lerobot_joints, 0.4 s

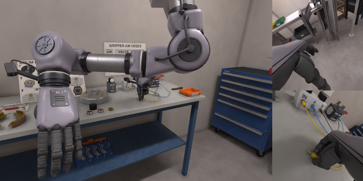R joints -33 -1 79 -41 -63 127, 103 -366 875, 0 1 -100, -23 -97 -1, 12, tips 15 32 124, 22 60 125, 5 58 126, -11 40 66, -27 37 59. L joints -16 16 105 -13 -102 131, 285 450 1049, 21 0 -98, 58 -80 13, 96, tips 15 12 123, 26 -105 124, 5 -106 125, -16 -106 122, -40 -102 103. Torso joints 759. Base. Camera 79 724 1281, 5 -95 -30, -100 -6 3
{"right_j1.pos": -32.6, "right_j2.pos": -1.0, "right_j3.pos": 79.3, "right_j4.pos": -41.4, "right_j5.pos": -63.3, "right_j6.pos": 127.2, "right_grip.pos": 12, "right_thumb_x.pos": 14.6, "right_thumb_y.pos": 32.2, "right_thumb_z.pos": 124.2, "right_index_x.pos": 21.6, "right_index_y.pos": 60.2, "right_index_z.pos": 125.3, "right_middle_x.pos": 5.0, "right_middle_y.pos": 58.2, "right_middle_z.pos": 125.6, "right_ring_x.pos": -11.3, "right_ring_y.pos": 39.7, "right_ring_z.pos": 65.7, "right_little_x.pos": -27.0, "right_little_y.pos": 37.4, "right_little_z.pos": 59.0, "left_j1.pos": -15.6, "left_j2.pos": 16.1, "left_j3.pos": 105.3, "left_j4.pos": -12.9, "left_j5.pos": -101.7, "left_j6.pos": 131.2, "left_grip.pos": 100, "left_thumb_x.pos": 15.0, "left_thumb_y.pos": 12.0, "left_thumb_z.pos": 123.1, "left_index_x.pos": 25.9, "left_index_y.pos": -105.4, "left_index_z.pos": 124.4, "left_middle_x.pos": 5.0, "left_middle_y.pos": -106.2, "left_middle_z.pos": 125.3, "left_ring_x.pos": -16.1, "left_ring_y.pos": -106.4, "left_ring_z.pos": 121.7, "left_little_x.pos": -39.7, "left_little_y.pos": -102.0, "left_little_z.pos": 103.2, "t1.pos": 759.1, "forward.pos": 0.0, "left.pos": 0.0, "turn_left.pos": 0.0}

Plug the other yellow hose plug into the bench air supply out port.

{"right_j1.pos": -32.5, "right_j2.pos": -1.1, "right_j3.pos": 79.2, "right_j4.pos": -41.3, "right_j5.pos": -63.2, "right_j6.pos": 127.1, "right_grip.pos": 0, "right_thumb_x.pos": 15.6, "right_thumb_y.pos": 42.9, "right_thumb_z.pos": 121.6, "right_index_x.pos": 21.4, "right_index_y.pos": 54.5, "right_index_z.pos": 123.7, "right_middle_x.pos": 5.0, "right_middle_y.pos": 52.3, "right_middle_z.pos": 122.8, "right_ring_x.pos": -11.3, "right_ring_y.pos": 40.7, "right_ring_z.pos": 64.7, "right_little_x.pos": -27.6, "right_little_y.pos": 37.4, "right_little_z.pos": 58.9, "left_j1.pos": -15.6, "left_j2.pos": 16.2, "left_j3.pos": 105.3, "left_j4.pos": -12.8, "left_j5.pos": -101.8, "left_j6.pos": 131.2, "left_grip.pos": 100, "left_thumb_x.pos": 15.0, "left_thumb_y.pos": 11.9, "left_thumb_z.pos": 123.1, "left_index_x.pos": 25.9, "left_index_y.pos": -105.4, "left_index_z.pos": 124.4, "left_middle_x.pos": 5.0, "left_middle_y.pos": -106.2, "left_middle_z.pos": 125.3, "left_ring_x.pos": -16.1, "left_ring_y.pos": -106.4, "left_ring_z.pos": 121.6, "left_little_x.pos": -39.7, "left_little_y.pos": -102.0, "left_little_z.pos": 103.2, "t1.pos": 759.0, "forward.pos": 0.0, "left.pos": 0.0, "turn_left.pos": 0.0}
